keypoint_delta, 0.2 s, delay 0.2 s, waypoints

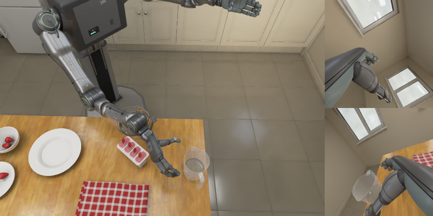R 73 981 404, 88 47 -7, -8 0 -100, 114, tips 18 -24 141, 25 136 142, 5 136 143, -15 137 138, -33 132 116. L 390 616 1003, 2 -17 -99, -100 7 -3, 114, tips 18 13 147, 25 -124 148, 5 -124 149, -15 -125 145, -33 -123 122. Camera 1138, 0 82 57, 100 0 0

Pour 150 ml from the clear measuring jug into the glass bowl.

R507505498t500500500i500500500m500500500r500501499l500501499 L500500500
